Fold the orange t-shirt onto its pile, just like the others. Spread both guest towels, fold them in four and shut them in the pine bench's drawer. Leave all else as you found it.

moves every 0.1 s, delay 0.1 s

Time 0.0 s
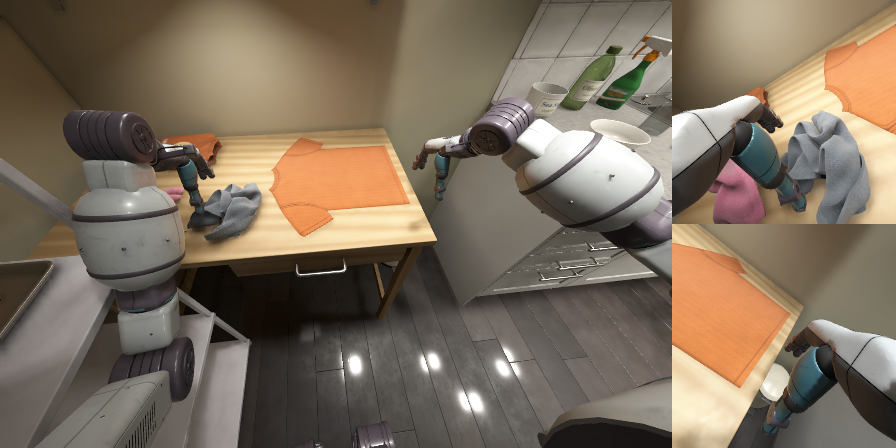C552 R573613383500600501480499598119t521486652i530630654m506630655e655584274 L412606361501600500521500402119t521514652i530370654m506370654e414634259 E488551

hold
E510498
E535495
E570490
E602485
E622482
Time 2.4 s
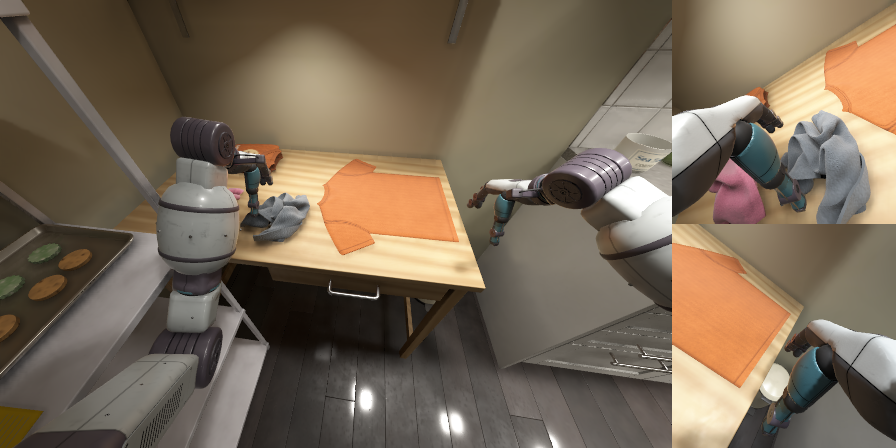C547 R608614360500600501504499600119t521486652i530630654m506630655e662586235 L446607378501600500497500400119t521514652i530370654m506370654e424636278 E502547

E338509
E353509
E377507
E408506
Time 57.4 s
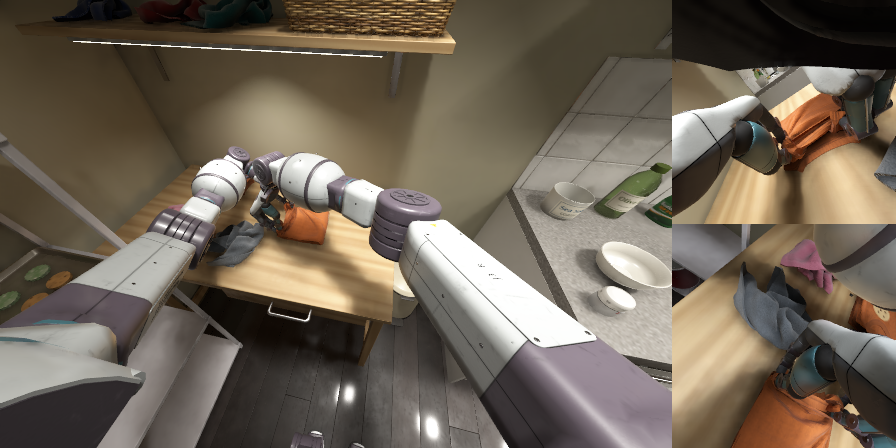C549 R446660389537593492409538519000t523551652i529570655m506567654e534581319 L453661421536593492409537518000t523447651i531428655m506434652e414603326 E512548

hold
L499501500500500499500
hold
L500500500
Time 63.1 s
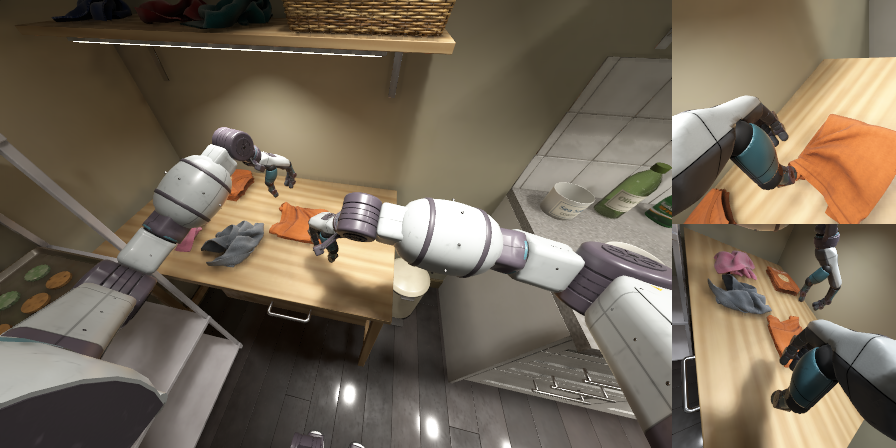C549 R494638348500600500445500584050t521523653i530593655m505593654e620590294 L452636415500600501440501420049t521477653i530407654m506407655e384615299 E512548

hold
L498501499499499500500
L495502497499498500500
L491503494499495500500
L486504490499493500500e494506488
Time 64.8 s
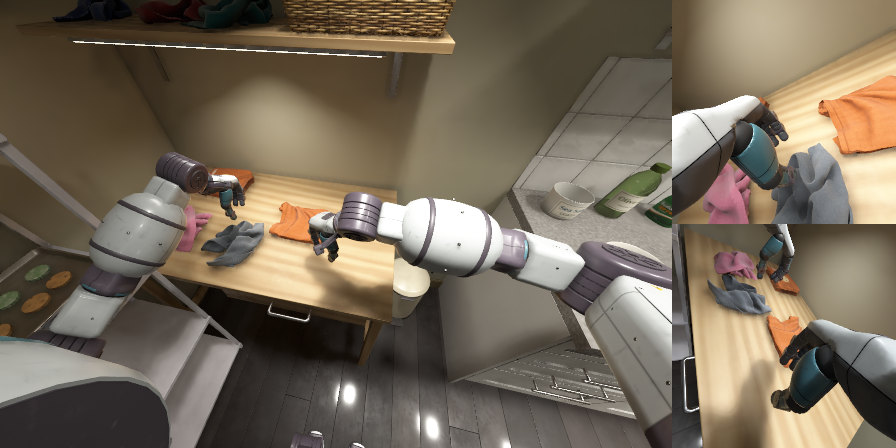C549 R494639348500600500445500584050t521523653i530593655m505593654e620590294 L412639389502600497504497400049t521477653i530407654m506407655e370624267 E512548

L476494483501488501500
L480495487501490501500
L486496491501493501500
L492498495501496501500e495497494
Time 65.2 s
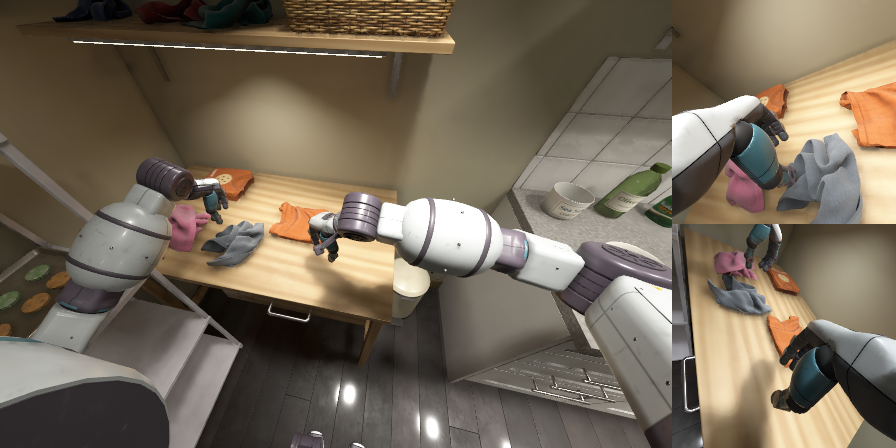C549 R494639348500600500445500584050t521523653i530593655m505593654e620590294 L403637383501600500521499402049t521477653i530407654m506407655e367625259 E512548

hold
hold
hold
hold
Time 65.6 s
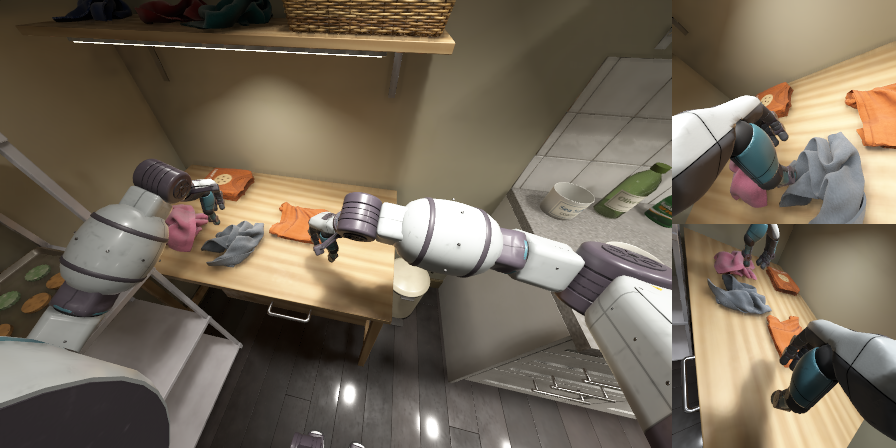C549 R494639348500600500445500584050t521523653i530593655m505593654e620590294 L401636382500600500523500403049t521477653i530407654m506407655e365624257 E512548

hold
L499500500
L499501500
hold
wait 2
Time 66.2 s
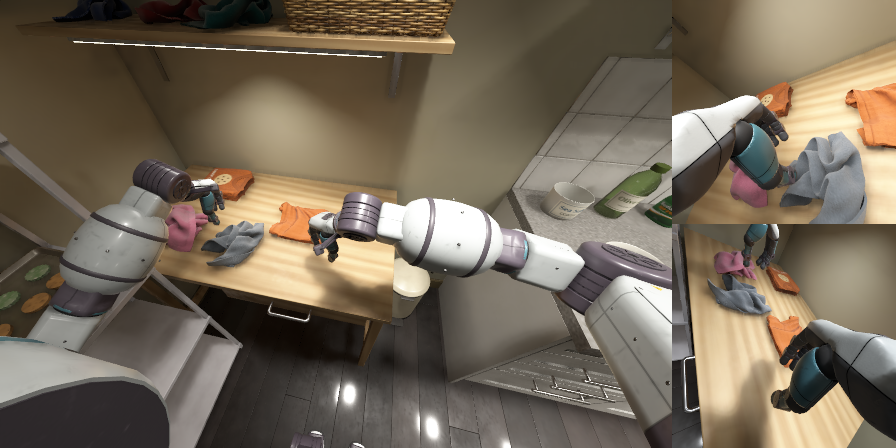C549 R494639348500600500445500584050t521523653i530593655m505593654e620590294 L401637382500600500523500403049t521477653i530407654m506407655e365624257 E512548

R500500511500495500500t501501500
R499501521500490500500i500499500m500499500
R499502527500488501500 L500500501
R499504527500488501500
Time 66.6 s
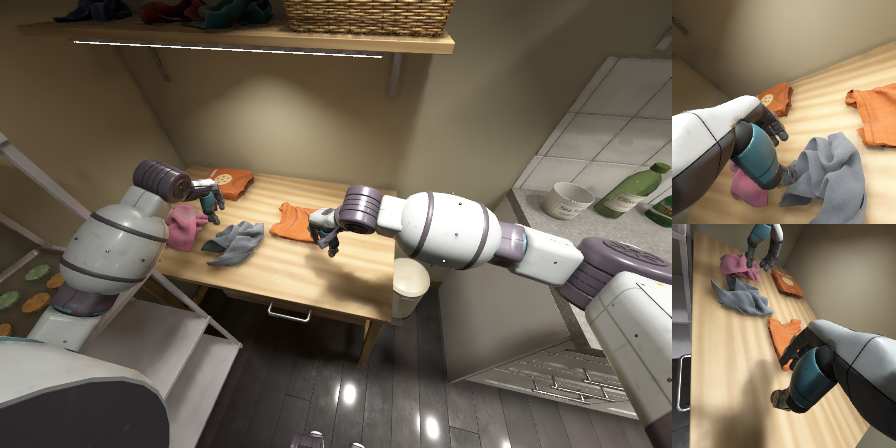C549 R494639353500600500438500578049t521523653i530593655m505593654e620589295 L401636382500600500523500403049t521477653i530407654m506407655e365624257 E512548

R500504526500488501500t500501500e497488509
R499503526500487500500i500499500
R499503525500487500500m500499500
R498504525501488501500t500501500i500499500
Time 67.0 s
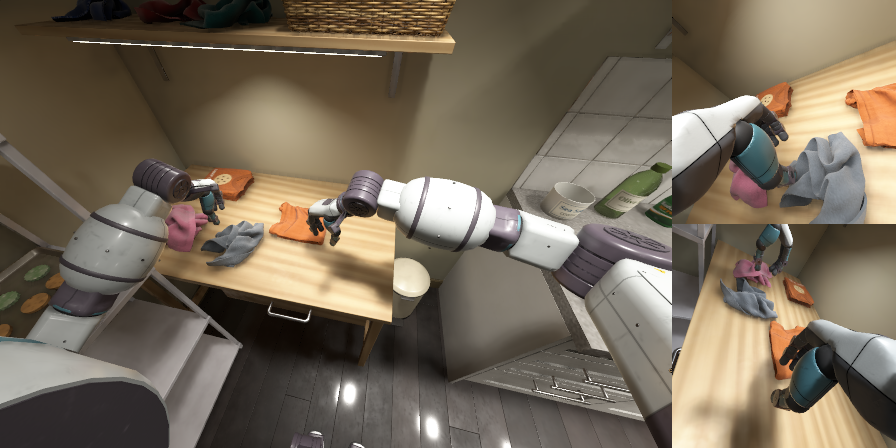C549 R493640362500600500427500568048t522524653i530592655m505592654e618584299 L401636382500600500523500403049t521477653i530407654m506407655e365624257 E512548

R499505525501488501500t500504500i500497500
R499506524500488501500t500501500i500499500
R499505524500489500500
R498506523500490500500
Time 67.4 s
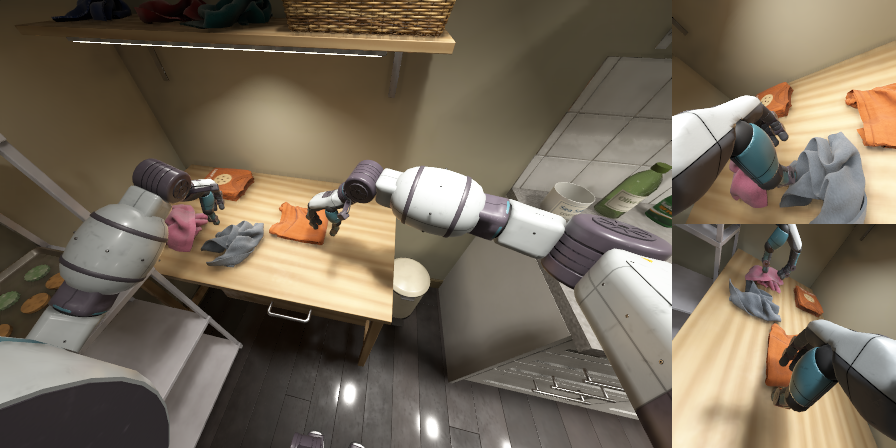C549 R493642372500600500416500554044t522526653i530590655m505591654e614582302 L401636382500600500523500403049t521477653i530407654m506407655e365624257 E512548

R498507523500490500500e485498510
R497508522500490501500e484499510
R498509523501491500500
R497510522501491500500
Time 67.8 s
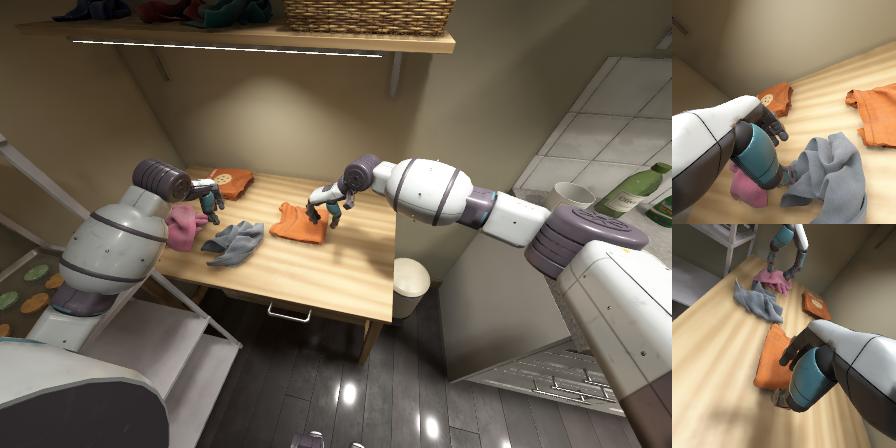C549 R492645382500600500408500540045t522525653i530590655m505591654e608581306 L401636382500600500523500403049t521477653i530407654m506407655e365624257 E512548

R497510522500490500500
R497511521500490500500
R497512521500490500500
R497511519501491500500
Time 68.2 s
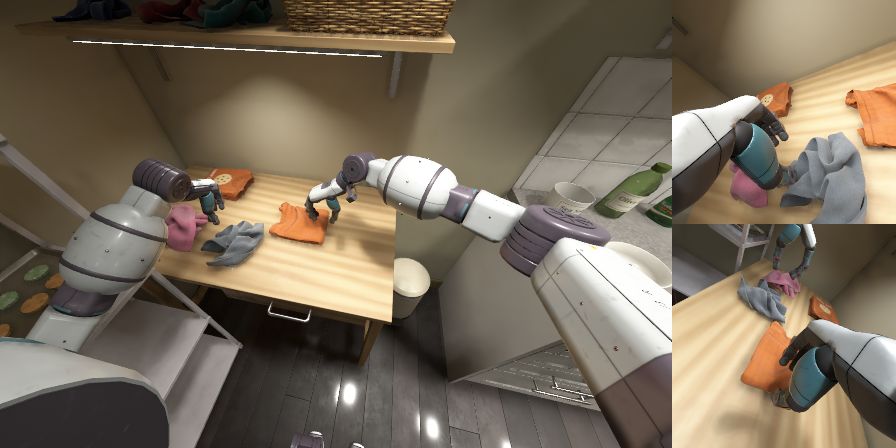C549 R491649391500600500404500527045t522525653i530590655m505591654e599583310 L401636382500600500523500403049t521477653i530407654m506407655e365624257 E512548

R498507512501494500500
hold
R501500500500500500500
hold
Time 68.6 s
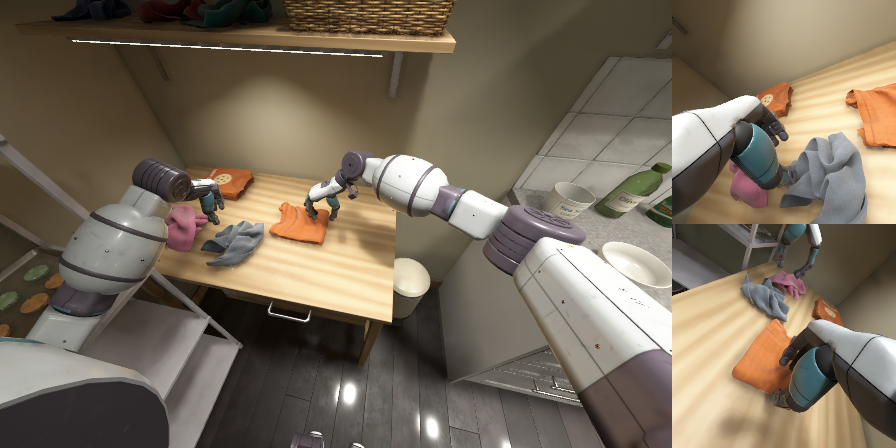C549 R490652395500600500402500520045t522525653i530590655m505591654e592585312 L401636382500600500523500403049t521477653i530407654m506407655e365624257 E512548

hold
Le507506501
Le520518502
L500500500e531527503
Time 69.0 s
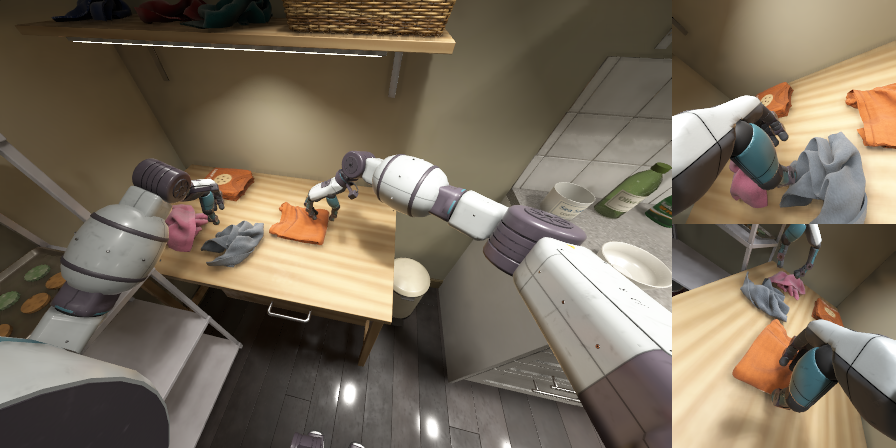C549 R490652395500600500402500520045t522525653i530590655m505591654e592585312 L401636382500600500523500403049t521477653i530407654m506407655e366624257 E512548

Le537530505
Le538528506
Le539525507
L500500500e539523508
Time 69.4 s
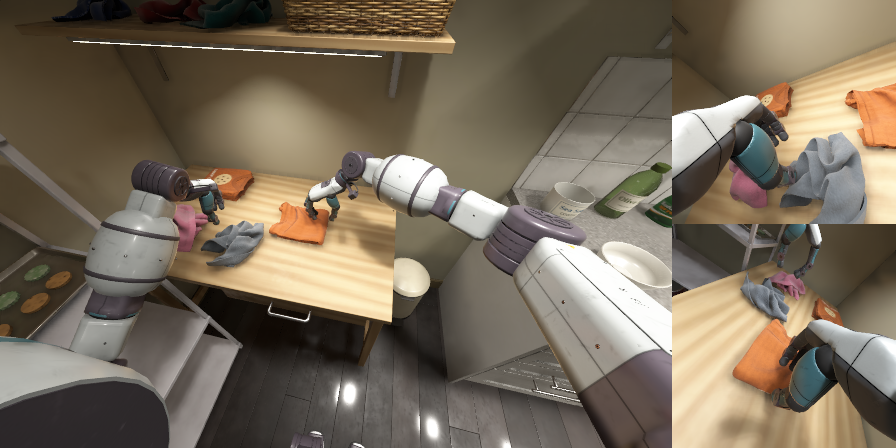C549 R490652395500600500402500520045t522525653i530590655m505591654e592585312 L401636382501600500523500403049t521477653i530407654m506407655e380636258 E512548

Le539521509
R500501500 Le540520510
Le541517511
Le541515511
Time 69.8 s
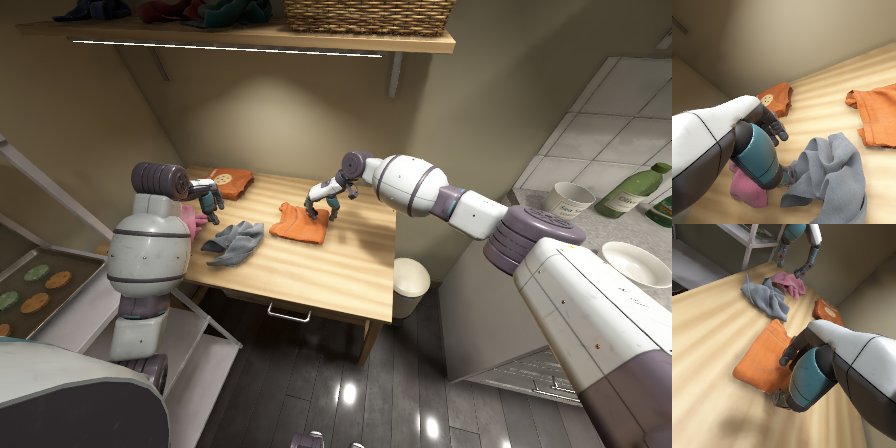C549 R490652395500600500402500520045t522525653i530590655m505591654e592585312 L401636382501600500523500403049t521477653i530407654m506407655e396645261 E512548

Le541512512
Le541511512
L500500500e542509513
Le542507514
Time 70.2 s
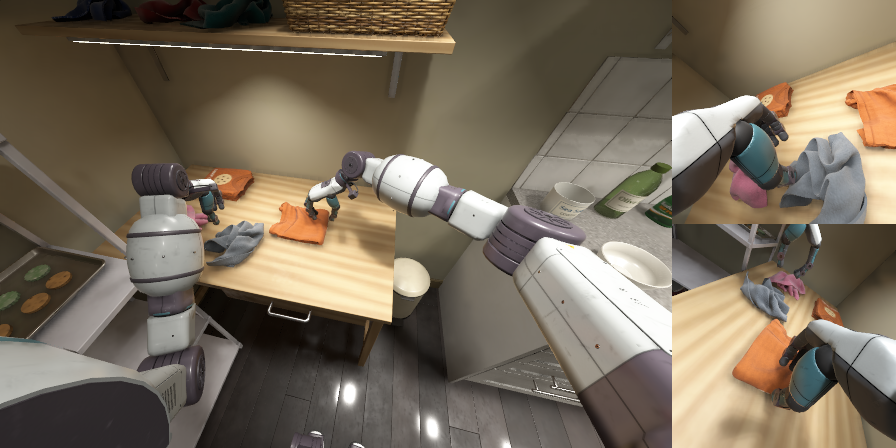C549 R490652395500600500402500520045t522525653i530590655m505591654e592585312 L401636382501600501523500403049t521477653i530407654m506407655e413650266 E512548

Le542504515
Le540502515
Le529500511
L500500500499499501500
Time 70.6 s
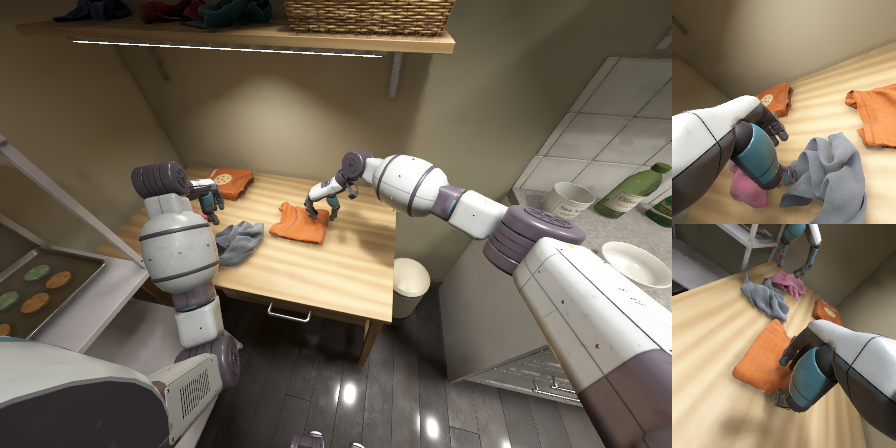C549 R490652396500600500402500520045t522525653i530590655m505591654e592585312 L401636382501600501523500403049t521477653i530407654m506407655e430652272 E512548

hold
hold
hold
L500500500
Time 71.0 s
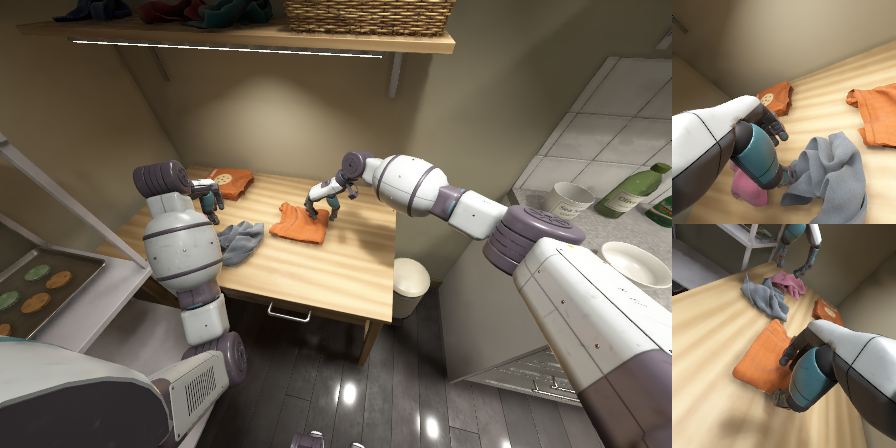C549 R490652396500600500402500520045t522525653i530590655m505591654e592585312 L401636382500600500523500403049t521477653i530407654m506407655e433652273 E512548

hold
R502500500 L502500500
R504500499 L504500500500501500500 B501501502
R507500497500501500500 L506500500 B502502504
R509500496 L508500500500501500500 B504503506
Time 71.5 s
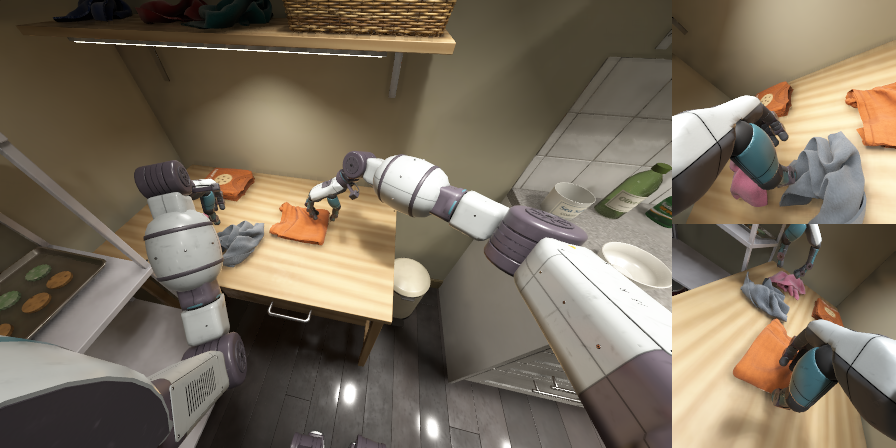C549 R491652395499600500402499520045t522525653i530590655m505591654e593585311 L402636382500600500523500403049t521477653i530407654m506407655e433652273 E512548

R512501496500502500500 L511501500500501500500 B505504507
R515501495500502500500e516497494 L515501500500502500500 B506505508
R518501493500502500500 L517501499500502500500 B506506510
R520499492500502500500 L519500498500502500500 B507507511
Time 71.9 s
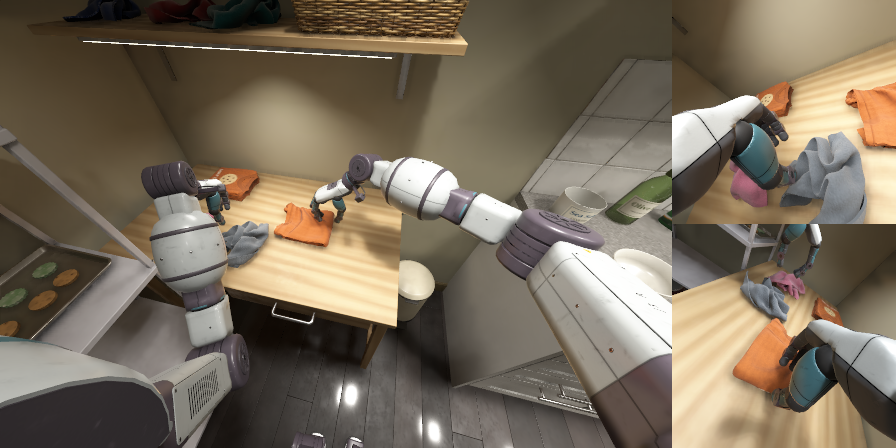C549 R497652393500600500403500523045t522525653i530590655m505591654e599585309 L407637382500600500521500402049t521477653i530407654m506407655e435653272 E512548

R521500490499503500500 L521500498500503500500 B508508513
R524500489499503500500 L523500498500503500500 B509508514
R526500488500503500500 L524500499500503500500 B509509515
R528501487500503500500e528497485 L527501498500503500500 B510509516
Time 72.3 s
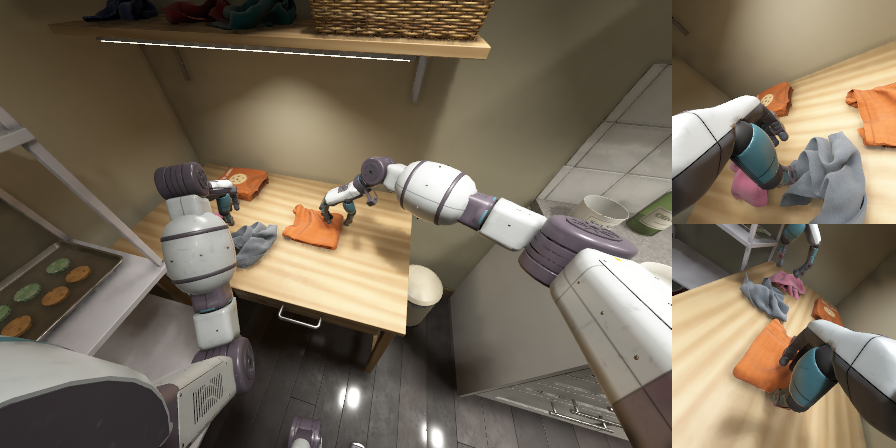C549 R506652389500600500404500526045t522525653i530590655m505591654e608585304 L416637381500600500517500402049t521477653i530407654m506407655e439654271 E512548

R529500486500503500500 L529500497500504500500 B511510517
R530499485500504500500 L530500496500504500500 B512511518
R531501484499504500500 L531500496500504500500 B512512519
R532501483499504500500 L531500495500504499500e517502496 B512512520
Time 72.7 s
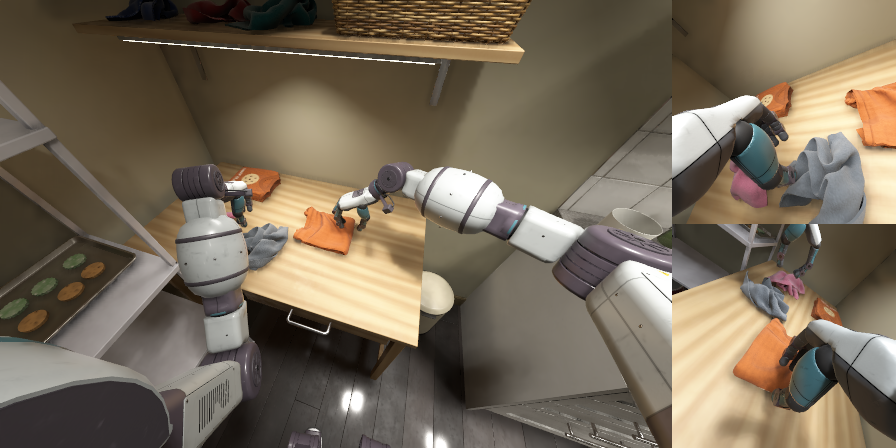C549 R517652383500600501405499531045t522525653i530590655m505591654e620584297 L427636380499600500512500401049t521477653i530407654m506407655e444655269 E512548

R533500481499504500500 L532500494500504499500e518502495 B512512521
R534500480500504500500 L534500493499504500500 B513512521
R534500479500504500500e529493474 L534500493499504500500 B513512521
R533501479499504500500 L534501493500504500500 B513512521
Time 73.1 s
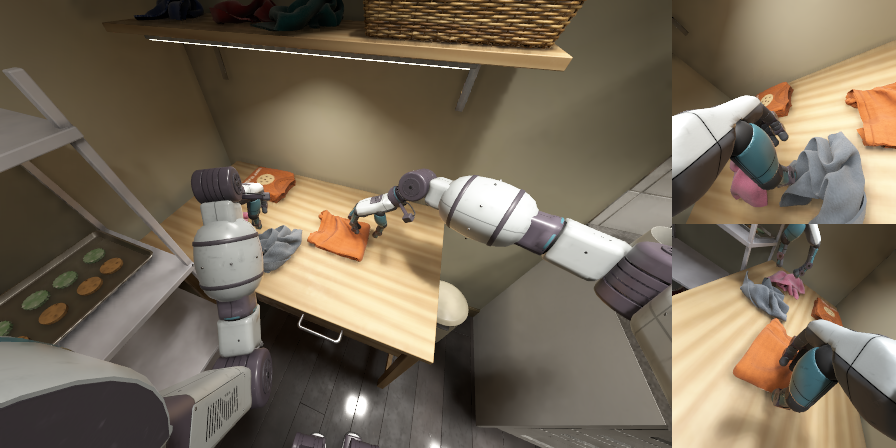C549 R529652377500600501407499536045t522525653i530590655m505591654e631583288 L439636377500600500507500400049t521477653i530407654m506407655e449656267 E512548

R533500479499504500500 L534501492500505500500 B513512521
R533500478499504500500 L533501491500505500500 B514512521
R533500478500504500500 L533499491500504499500 B514512521
R531500479500504500500 L533499491500504499500 B513512520
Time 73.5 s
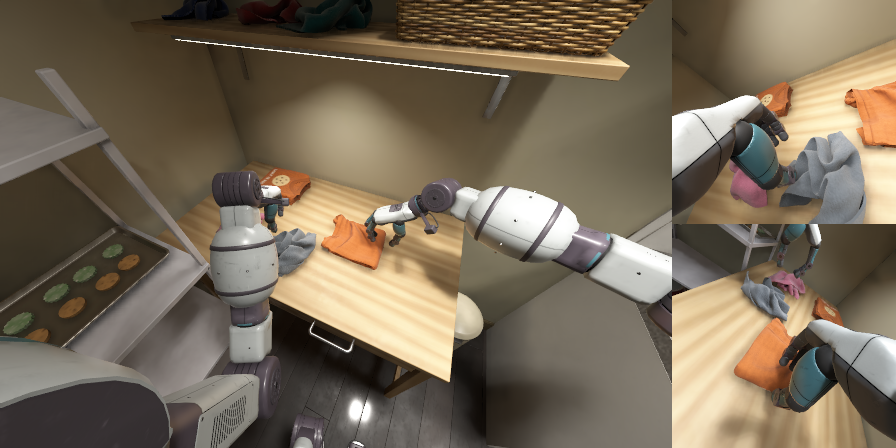C549 R545652367500600500409500542045t522525653i530590655m505591654e643581275 L454637374500600500500500400049t521477653i530407654m506407655e456657264 E512548

R530501478500504500500e522491471 L532501491499504500500 B512512520
R529499478500504500500 L531501490499504500500 B512512519
R528498478500504500500 L529499490500504500500 B512511519
R526501479499504500500 L527500490500504500500 B511511518
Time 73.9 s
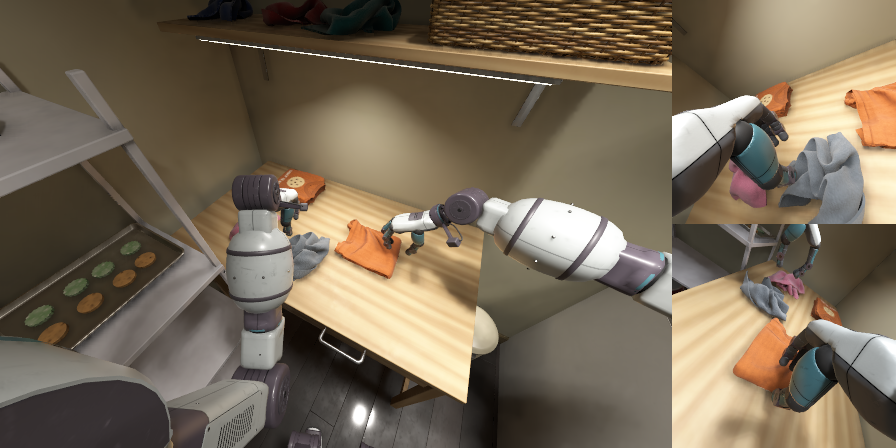C549 R555652360500600501411499547045t522525653i530590655m505591654e651578265 L466637371500600500496500400049t521477653i530407654m506407655e460657261 E512548

R524501480499503500500 L527500491500504500500 B511510517
R523500481499503500500 L525500491500503500500 B510510516
R521500482500503500500 L522500492500503500500 B510509515
R519499483500503500500 L520500492 B509508514
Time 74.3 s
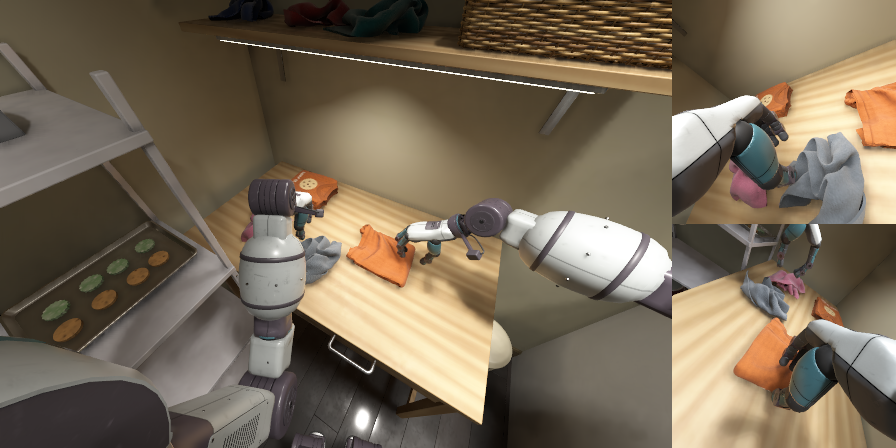C549 R565652351500600500414500551045t522525653i530590655m505591654e658576253 L477637367500600500490500400049t521477653i530407654m506407655e464658258 E512548

R517500484500502500500 L519500492500503499500 B508507513
R515500486499502500500 L517500493 B506506511
R513501488499502500500e507492487 L515500494500502500500 B506505509
R511499490500502500500 L512499494 B505505508
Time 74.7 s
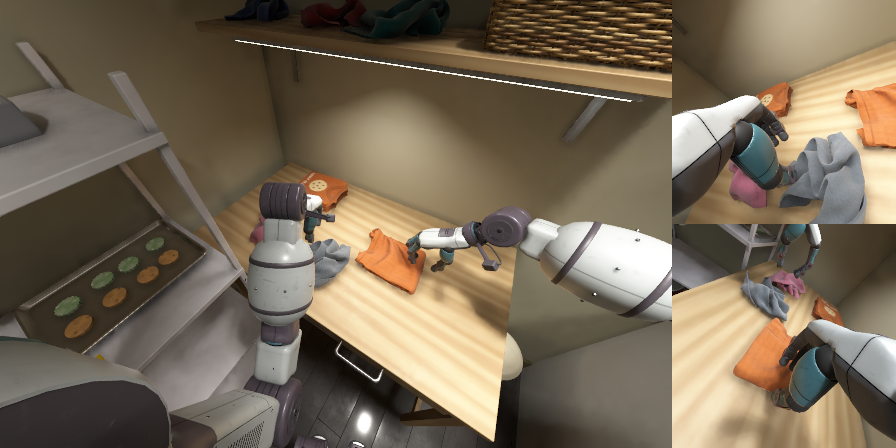C549 R573652344500600500416500554045t522525653i530590655m505591654e662574244 L485637364500600500487500401049t521477653i530407654m506407655e468658255 E512548

R509500492 L509500495500501500500 B504504507
R506500494 L507500497500501500500 B503503505
R504500496 L505500498 B502502503
R502500498500501500500
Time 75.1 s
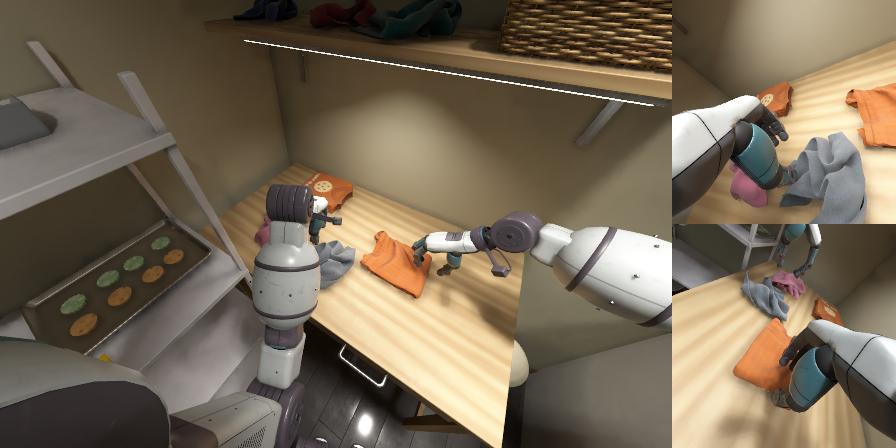C549 R576652341500600501417500555045t522525653i530590655m505591654e664571240 L488637362500600500486500401049t521477653i530407654m506407655e469658254 E512548

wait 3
L500500500
hold
hold
R501500499
R502500497 L503500498 B501501502
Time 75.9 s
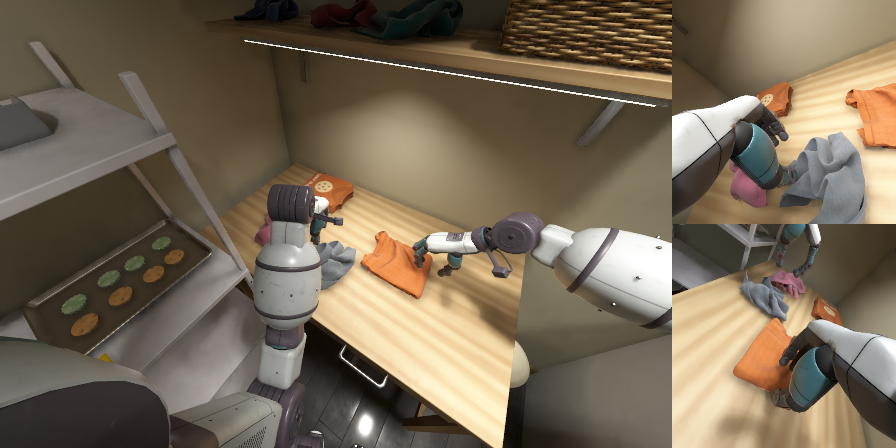C549 R577652341500600500417500556045t522525653i530590655m505591654e664571240 L489637362500600500485500401049t521477653i530407654m506407655e469658254 E512548

R505500493500501500500 L506500496500501500500 B503502504
R508500490500502500500 L509500494500502500500 B506503507
R511500486500502500500 L512501493500502500500 B508503510
R513500483500502500500 L516501491500502500500 B510504513
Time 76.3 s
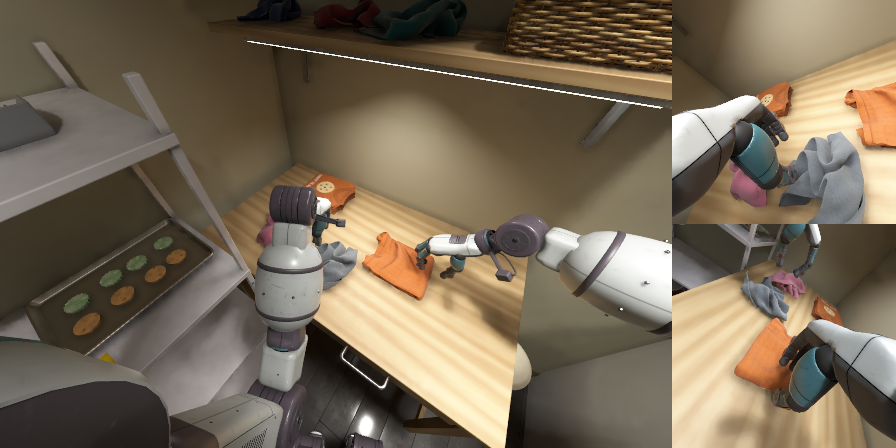C549 R579652339500600501418500557045t522525653i530590655m505591654e665570237 L491636361500600501484501401049t521477653i530407654m506407655e470658253 E512548

R516500480500503500500 L518501488500503500500 B512505515
R517500477500503500500 L520500486500504500500 B513507516
R518500475499504500500 L521500485500504500500 B514507517
R518500473499504500500 L522500485499504500500 B514507518
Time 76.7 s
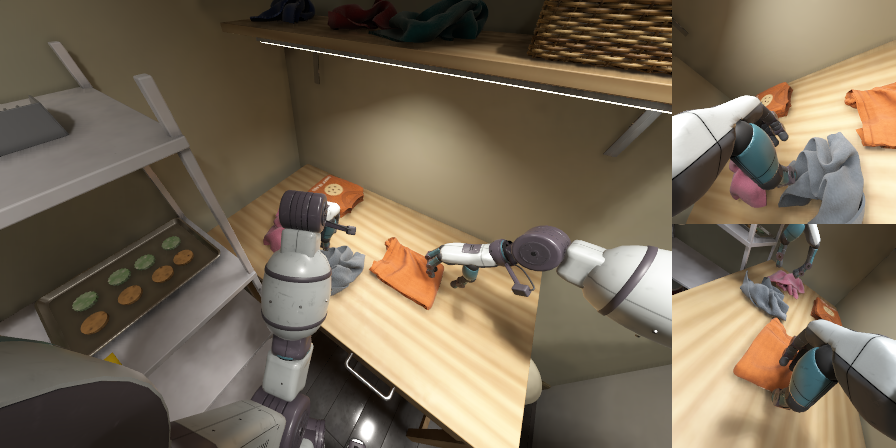C549 R584652332500600501420499560045t522525653i530590655m505591654e668567229 L497637356500600501481501402049t521477653i530407654m506407655e471658250 E512548

R519500472500504500500 L522500484499503500500 B515507519
R519501471500503500500 L523500483500504500500 B515507519
R518500472500504500500 L522500482500504500500 B515507519
R516499474499504500500 L520500484500504500500 B514507518
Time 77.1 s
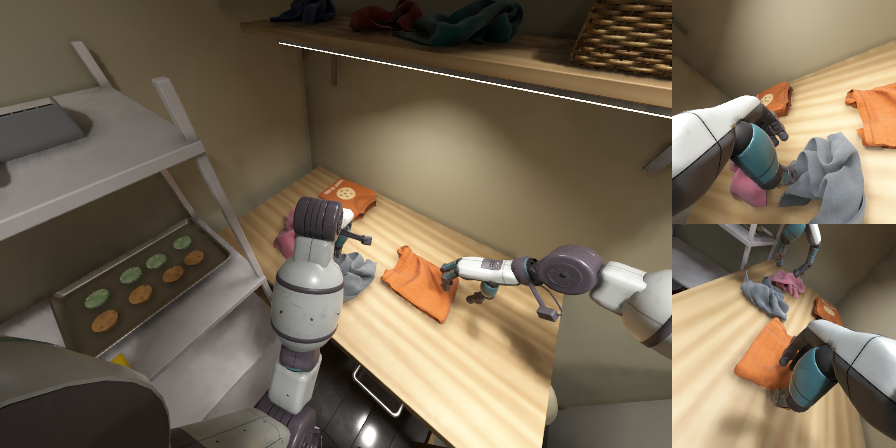C549 R592652319500600501423500564045t522525653i530590655m505591654e671561214 L507637349500600501475500403049t521477653i530407654m506407655e475658245 E512548

R514500475499503500500 L518500485500503500500 B513507516
R512500478500502500500 L516500486500503499500 B512506515
R511500480500502500500 L514500487 B510505513
R510500484500502500500 L512500489499502500500 B508504511
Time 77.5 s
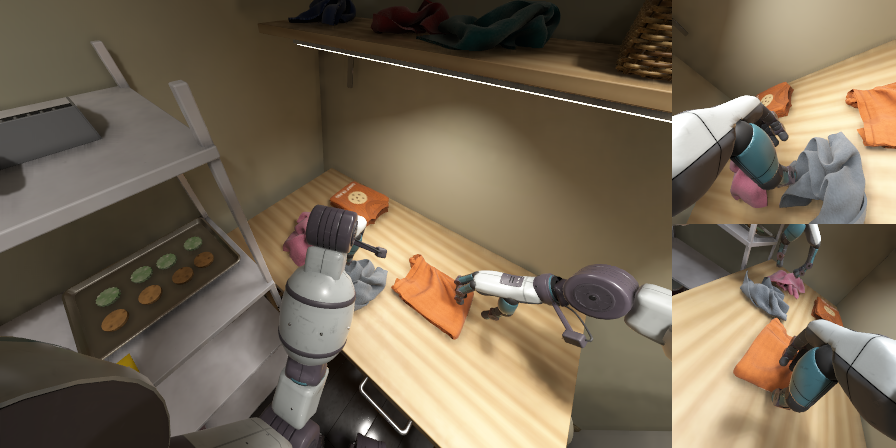C549 R598652309500600501426500568045t522525653i530590655m505591654e672555202 L515637343500600501471501404049t521477653i530407654m506407655e477658240 E512548

R508500487500502500500 L509500492 B506503508
R504500492 L506500495500501500500 B504502505
R502500496
hold
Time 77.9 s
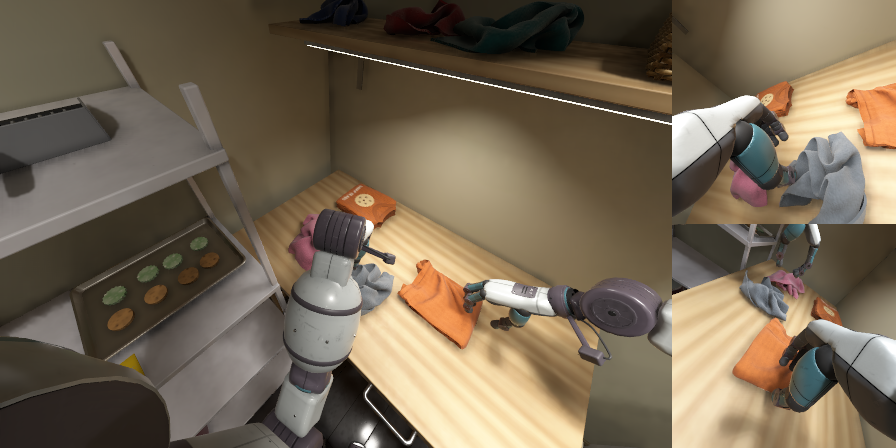C549 R602652304500600501428500569045t522525653i530590655m505591654e672552197 L519637340500600500469500405049t521477653i530407654m506407655e478658238 E512548

hold
hold
L500500500
hold
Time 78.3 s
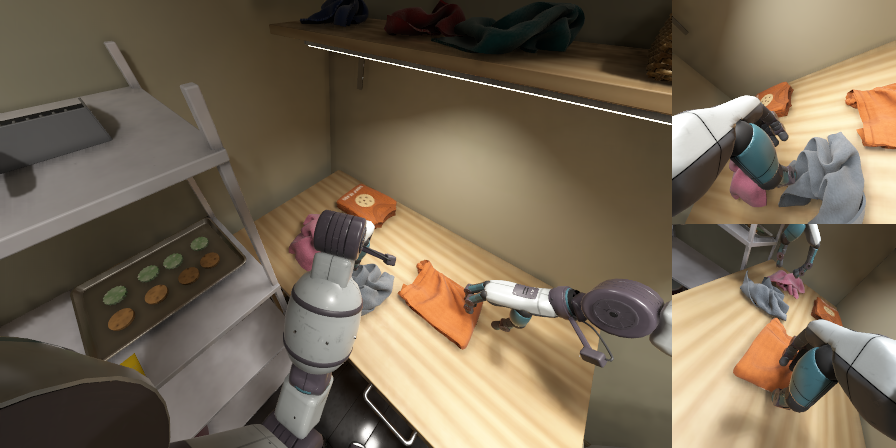C549 R602652304500600501428500569045t522525653i530590655m505591654e672551197 L519637340500600501469501405049t521477653i530407654m506407655e478658238 E512548

hold
hold
R499509501501500501500
R499518503502500502500
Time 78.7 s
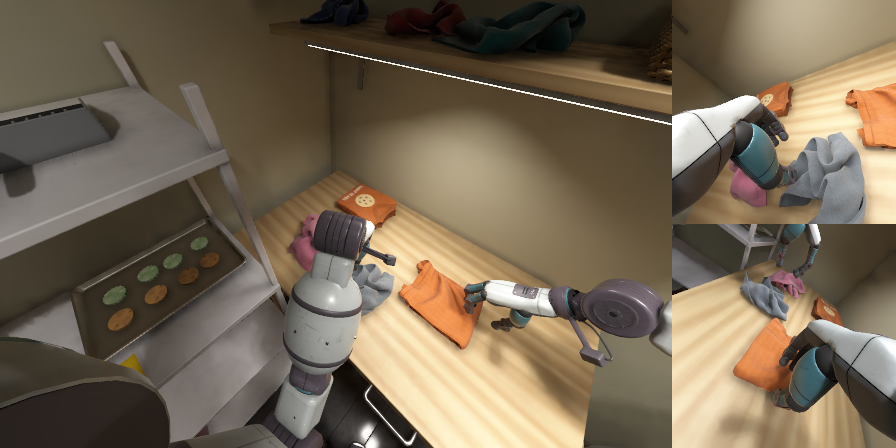C549 R602652304500600501428500569045t522525653i530590655m505591654e672552197 L519637339500600500469500405049t521477653i530407654m506407655e478658238 E512548

R499524503502500503500
R500521503502500502500
R500518502502500502500
R499515501502500502500
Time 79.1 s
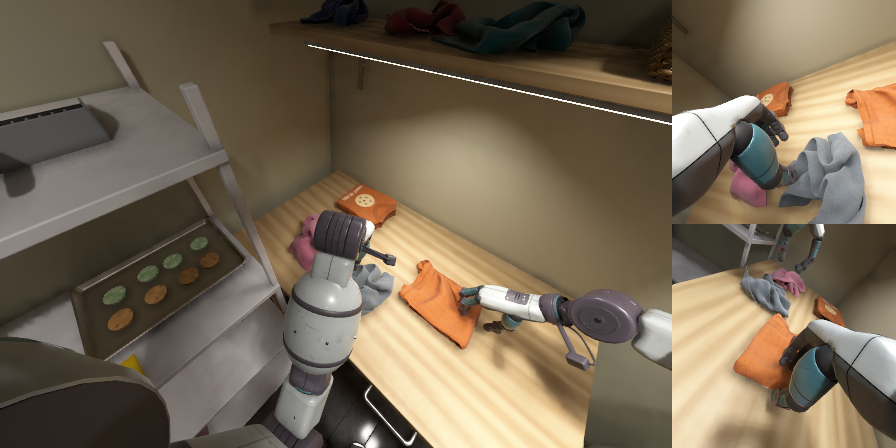C549 R601661305497600503428495569045t522525653i530590655m505591654e671555199 L519637339500600500469500405049t521477653i530407654m506407655e478658238 E512548

R500513500
R500512500
R500510500
R500508500
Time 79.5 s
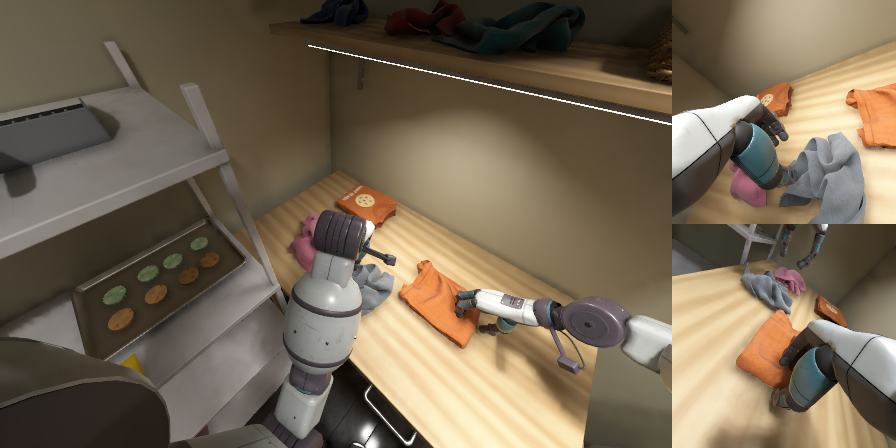C549 R601666305495600505428493569045t522525653i530590655m505591654e671557201 L519637339500600500469501405049t521477653i530407654m506407655e478658238 E512548

hold
R500504499m501500501
hold
R500504499499500500500i499501500
Rm500501501
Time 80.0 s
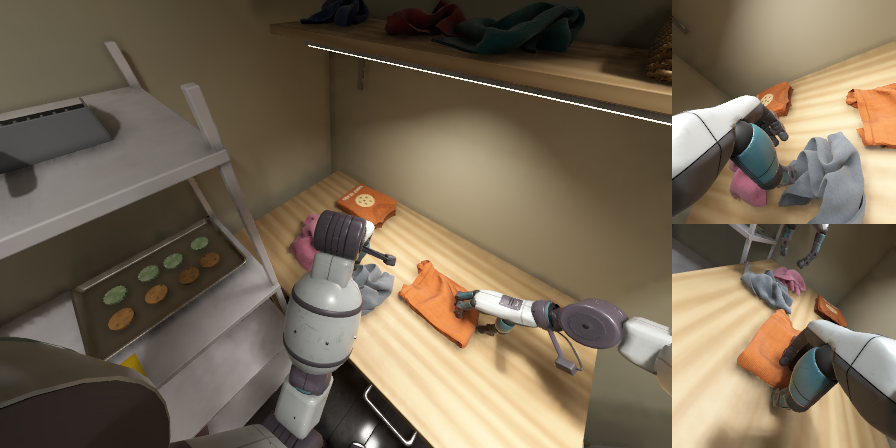C549 R601667306495600506428492569044t522525653i530590655m506590654e671558201 L519637340500600500469500405049t521477653i530407654m506407655e478658238 E512548

hold
hold
R500503500t500504500i500498500m500500501
R499503501t500501500i501500500
R498504502t500504500i501497500m500497501
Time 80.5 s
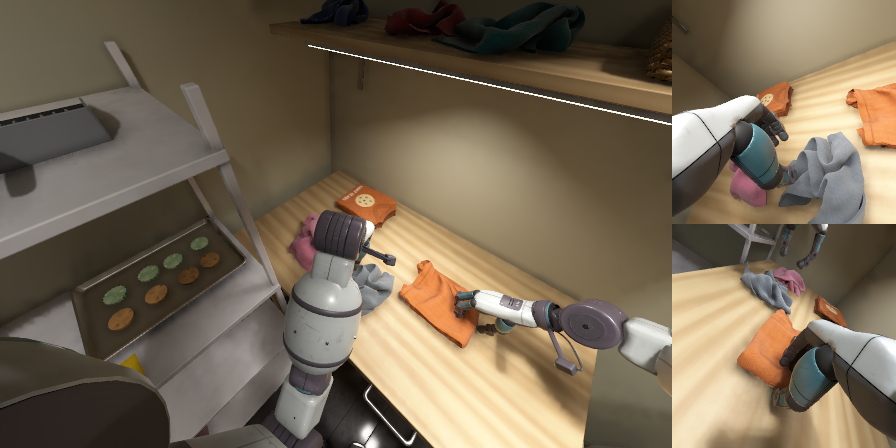C549 R601667306495600506428492569042t522527653i529589654m506589654e671558201 L519637339500600500469500405049t521477653i530407654m506407655e478658238 E512548

R498504502t500505499i500497500m500499500
R498503501t501515497i500491499m500497500
R499503501498500499500t502525493i499485496m500494498
R499503501t502525493i500484496m500493499
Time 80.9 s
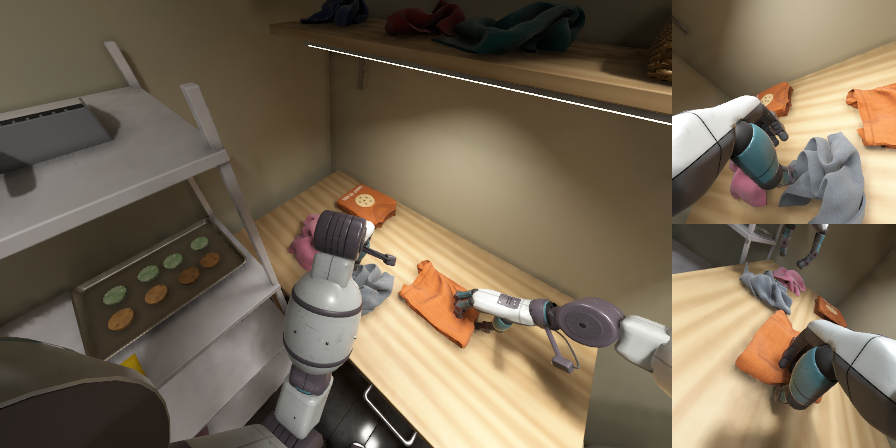C549 R600667306495600506428492569027t522537652i530583654m506585653e671558202 L519637339500600500469500405049t521477653i530407654m506407655e478658238 E512548

R499503501t501518495i500487497m500493499
R499503501499500499500i500491498m500494500
R499503501t501509497i500490497m500494499
R499503501t501510497m501494500
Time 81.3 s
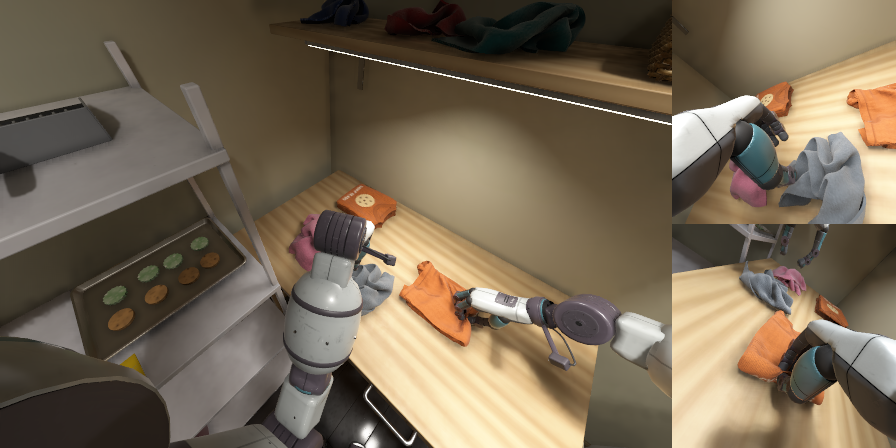C549 R599667307496600505428493569004t523552648i530574652m506579652e671559203 L519637339500600500469500405049t521477653i530407654m506407655e478658238 E512548

R499503502498500499500t501511496i500489497m501494499
R499503502t501512496
R498503502t501513495i499487496m500495499
R498503502
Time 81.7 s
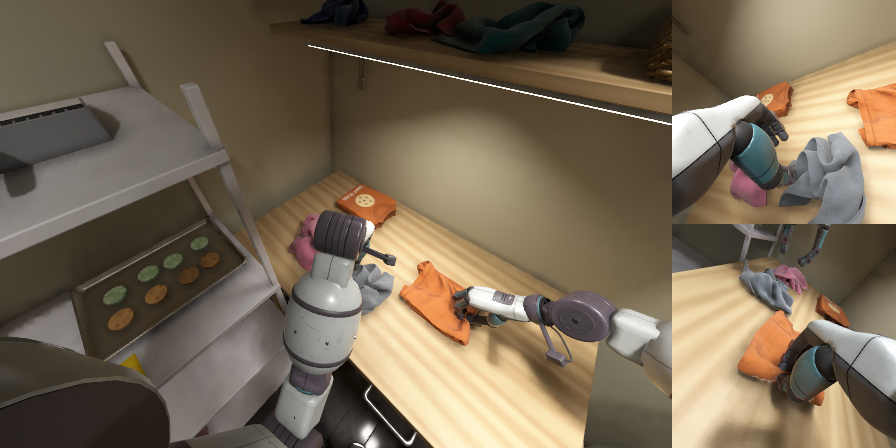C549 R598667308497600504428495569001t523552649i530572653m506574651e671560204 L519637339500600500469500405049t521477653i530407654m506407655e478658238 E512548

R498503502t501514495i499487496m500495500
R498503502499500499500t501515495
R498503502i500487495
R498504502t502517494i500486495m500495499
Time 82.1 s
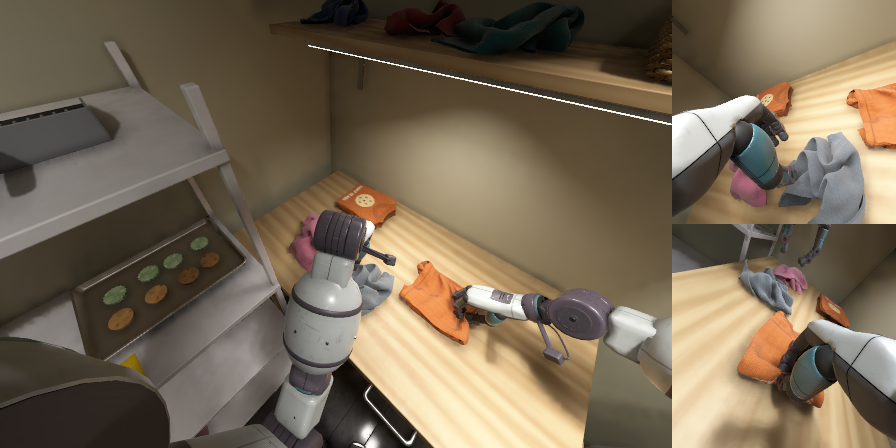C549 R598667309497600503428495569000t523551650i530572653m506572652e671561205 L519637340500600501469501405049t521477653i530407654m506407655e478658238 E512548

R498504502
Rt502518493i499485495
Rm500496499
hold
Rt502519492i499485494m500495498
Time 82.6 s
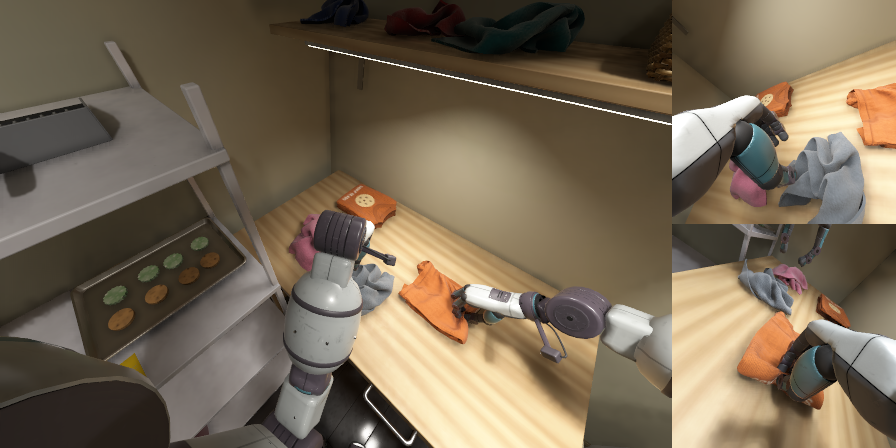C549 R597667309497600503428496569000t523551650i530571654m506569652e671561206 L519637340500600501469501405049t521477653i530407654m506407655e478658238 E512548

hold
R500502501
R498497503
R496491505i500484494
R495487506
R494485506
